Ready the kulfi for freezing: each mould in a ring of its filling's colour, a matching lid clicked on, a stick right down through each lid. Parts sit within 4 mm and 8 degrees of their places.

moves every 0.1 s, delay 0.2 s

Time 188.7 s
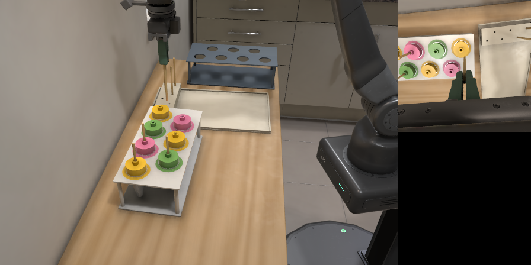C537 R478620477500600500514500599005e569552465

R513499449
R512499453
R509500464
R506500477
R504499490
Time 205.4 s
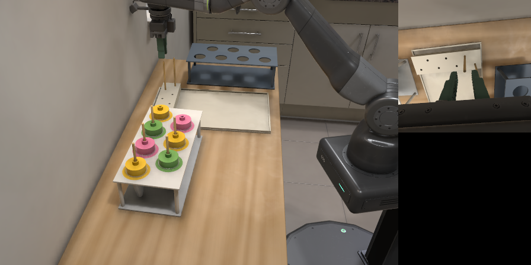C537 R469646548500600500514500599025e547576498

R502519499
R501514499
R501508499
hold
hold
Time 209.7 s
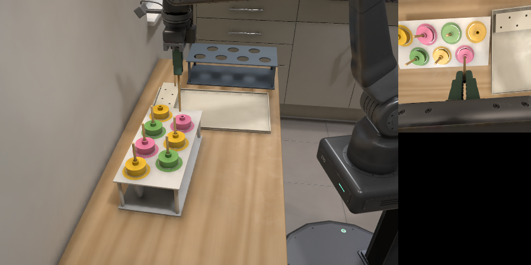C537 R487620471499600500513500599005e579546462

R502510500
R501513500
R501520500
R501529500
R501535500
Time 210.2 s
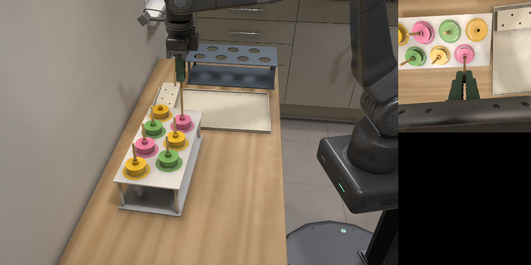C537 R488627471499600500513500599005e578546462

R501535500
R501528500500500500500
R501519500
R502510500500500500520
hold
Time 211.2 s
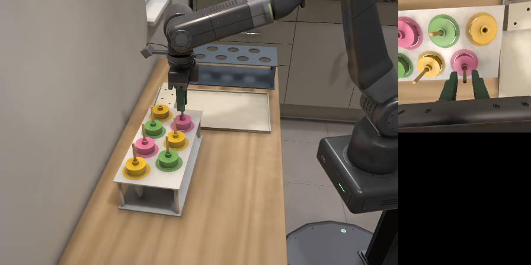C537 R488646471500600500513500599025e572549462

hold
hold
hold
R500500501
hold
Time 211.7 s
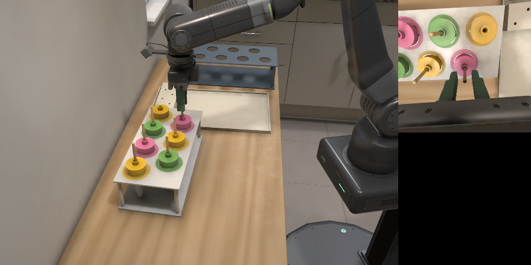C537 R488646471500600500513500599025e572549462

R501499501
hold
hold
R501492500
R501485501
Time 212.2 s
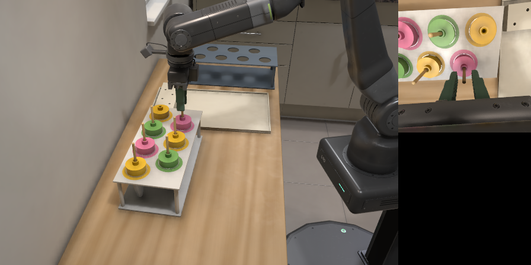C537 R488646472500600500513500599025e572549462

R500479507
R499478515
R496485529
R494495542
R492501548
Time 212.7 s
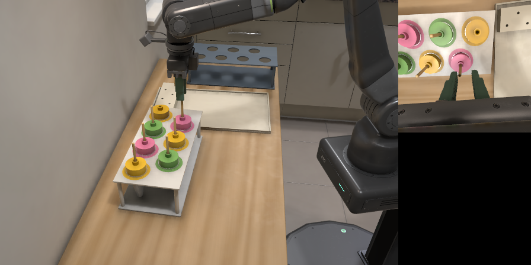C537 R487636479500600500513500599025e574548465

R493503549
R493504549
R493504549
R493505549
R493505549
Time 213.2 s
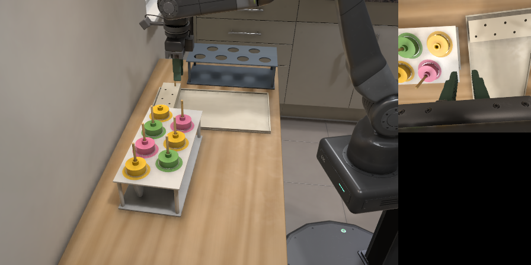C537 R484638503500600500513500599025e567553476

R493506549
R493506548
R493505548
R493505548
R493505547
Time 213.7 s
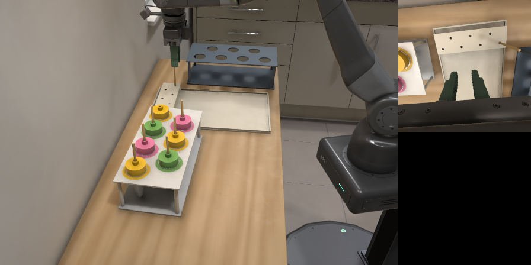C537 R481641531500600500513500599025e559561490

R493504543
R496503531
R498502519
R500499508
R501499502
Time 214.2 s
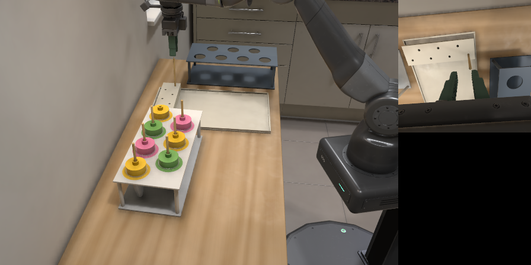C537 R478644553500600500513500599025e553571501

hold
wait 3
R501499498
hold
hold
hold
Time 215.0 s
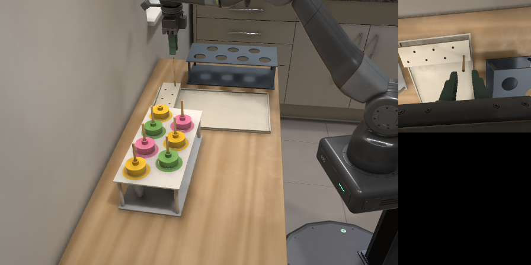C537 R478644555500600500513500599025e553572501

R501507498
R501515498
R501519499
R501518499
R502514499
R502508499
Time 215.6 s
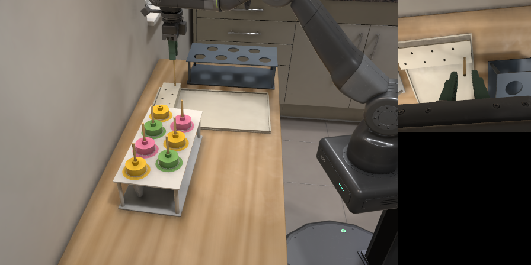C537 R478651554500600500513500599025e552573501

R501503499
hold
hold
R501499499500500500476
hold
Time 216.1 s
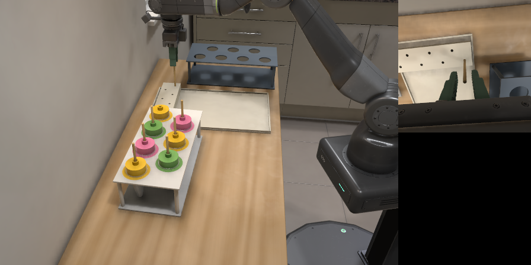C537 R478655554500600500513500599025e551573502

hold
hold
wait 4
R502491500
R502481499
R501469497
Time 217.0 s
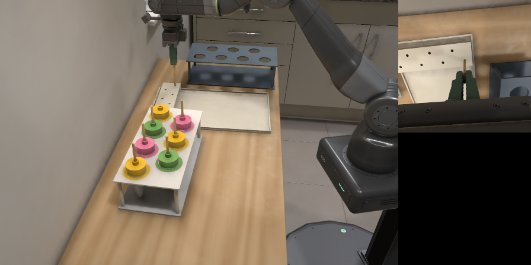C537 R478655554500600500513500599005e551573502

R500463492
R500466478
R499474463
R498479453
R498482450
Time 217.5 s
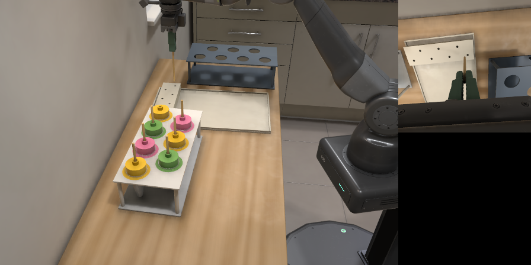C537 R477638548500600500513500599005e555567496

R499483450
R498483450
R498482449
R498482449
R498483449
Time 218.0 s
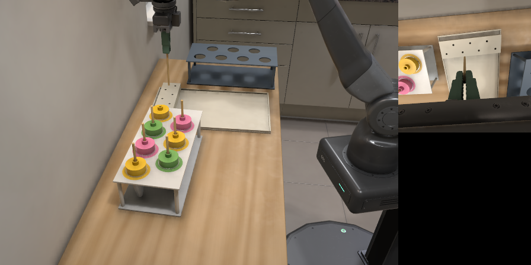C537 R474629521500600501513500599005e559560482

R498484449
R498486450
R498489453
R499493464
R500497477
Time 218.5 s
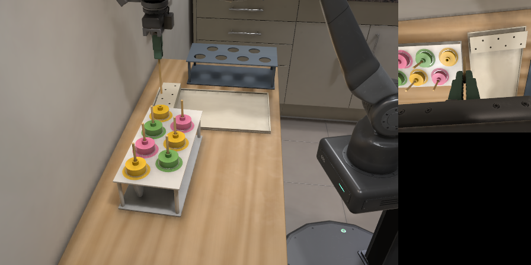C537 R471621493500600501513499599005e561557470

R501499489
R501499497
hold
hold
hold
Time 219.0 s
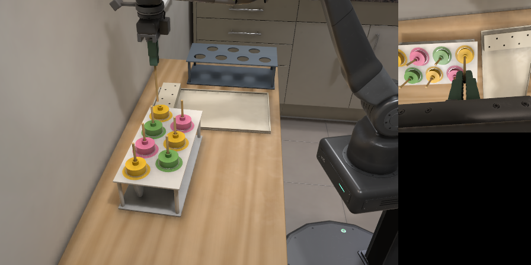C537 R470620484500600500513500599005e561557467

hold
R501499501
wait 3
R504503499
R507506499
R506507499
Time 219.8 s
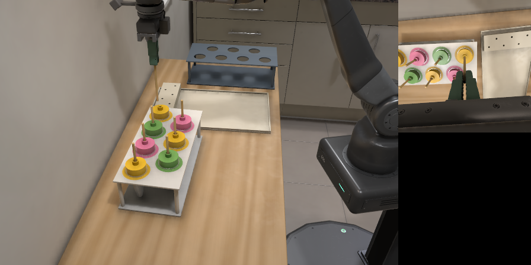C537 R470620485500600500513500599005e561556467

R503508500
R501512500
R500516500
R501524499
R501532499
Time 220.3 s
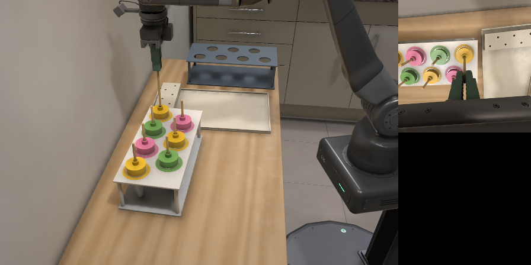C537 R471626484500600500513500599005e562556467

R501535500
R501533500
R502524500
R502514500500500500520
R501506500
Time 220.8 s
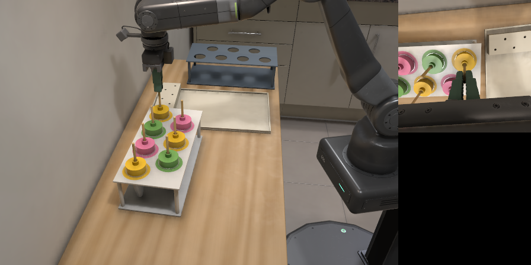C537 R471644484500600500513500599005e559558467

hold
hold
hold
hold
hold
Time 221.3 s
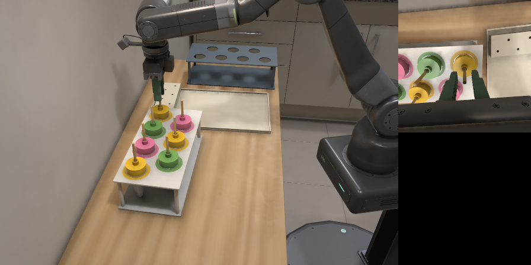C537 R471646484500600500513500599025e558559467

hold
hold
R501491499
R502482499500500500540
R508472499500500500540
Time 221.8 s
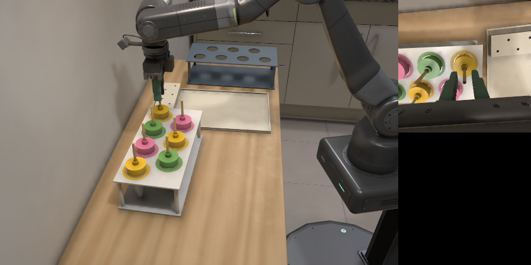C537 R471644484500600500513500599025e559559467

R515467499500500501540
R529469497500500500540
R542475496500500500540
R547479496500500500540
R546481496500500500540
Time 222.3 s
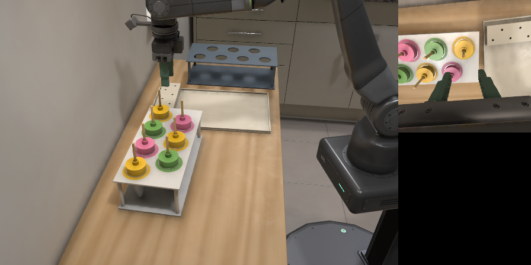C537 R483630483500600500513500599065e572549466

R534486497500500499535
R522492498
R510497499
hold
hold
